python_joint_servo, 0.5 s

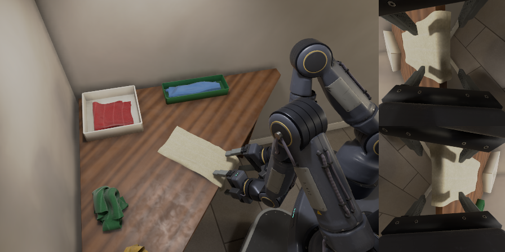R joints -17 60 6 133 -151 61 65, 426 -47 3, 72 12 -68, 67 12 73, 84. L joints -35 63 -15 133 -160 54 87, 430 56 -7, 72 -13 -68, -67 12 -73, 84. Torso joints 460. Base. Camera 343 521 889, 28 -55 -78, -86 -50 4
right.servo_j([-0.297, 1.046, 0.105, 2.328, -2.644, 1.068, 1.129])
right.gripper.move(0.084)
left.servo_j([-0.616, 1.100, -0.265, 2.321, -2.800, 0.946, 1.515])
left.gripper.move(0.084)
torso.move(0.460)
base.move(0.000, 0.000, 0.000)

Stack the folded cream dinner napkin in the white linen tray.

right.servo_j([-0.277, 1.028, 0.092, 2.265, -2.651, 0.991, 1.091])
left.servo_j([-0.594, 1.093, -0.291, 2.248, -2.832, 0.872, 1.500])
torso.move(0.459)
